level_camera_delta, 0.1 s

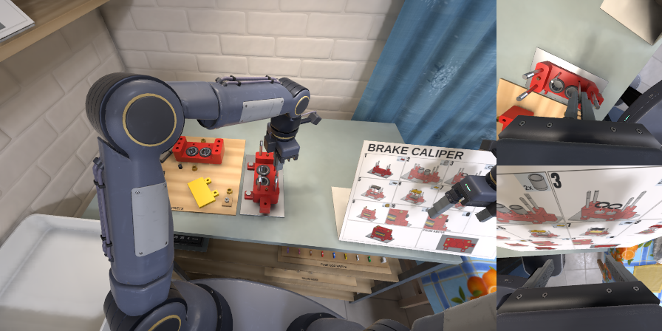R 493 470 240, 0 100 0, 100 0 -8, 100. L 87 495 413, 0 100 0, 28 0 -96, 5. Base. Head 12 50. Camera 1461, 0 77 64, 100 0 0

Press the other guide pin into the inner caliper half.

R500500500 L499500500500500500495 B500500500
